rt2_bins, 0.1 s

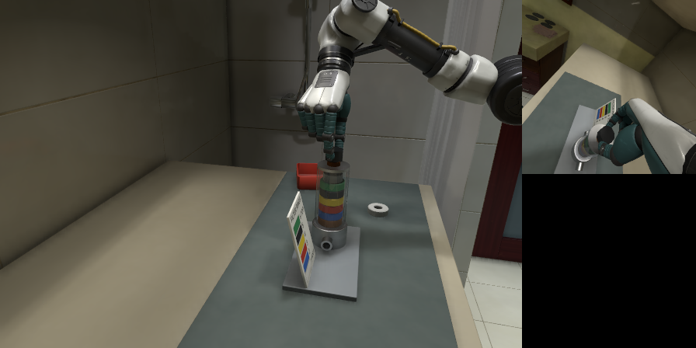R 577 -293 203, -10 6 -99, 52 85 0, 13, tips 15 27 124, 15 66 125, 6 44 63, -10 42 56, -22 42 51. Base. Camera 718 346 410, -2 -93 -37, -100 2 -1

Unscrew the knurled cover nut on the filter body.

0 128 128 127 128 128 98 218 128 126 128 128 131 128 128 128 128 128 128 128 128 128 128 128 128 128
